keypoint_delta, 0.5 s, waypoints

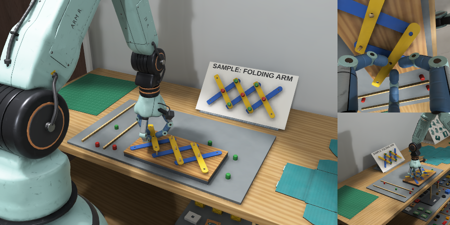R -62 561 881, -1 100 0, -98 -1 -18, 21, tips 0 -20 133, 14 9 132, -15 9 132. Base. Camera 618, -1 47 88, 100 1 0

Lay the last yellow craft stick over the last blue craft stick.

R500512500485499497515499502t500504498i499497499m501497498 B500500500
